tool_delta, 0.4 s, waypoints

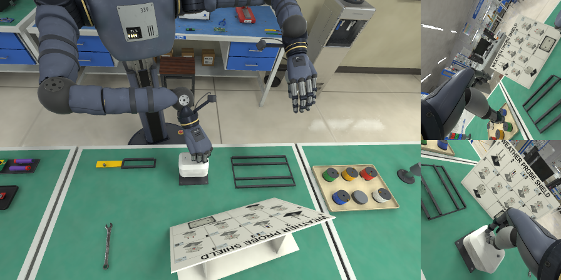R 17 609 376, 0 100 0, 56 0 -83, 0, tips 10 38 125, 21 55 127, 6 44 77, -9 40 68, -21 39 62. L 302 416 477, 27 90 -33, 15 30 94, 92, tips 15 6 124, 21 -101 125, 4 -100 126, -12 -101 122, -27 -97 106. Camera 763, 6 80 59, 100 -8 0

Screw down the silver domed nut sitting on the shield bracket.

R500500500t508508497i498491496m500500499r500500499l500500500 L500500500500500500499t500500500i500500500m500500500r500500500l499497499
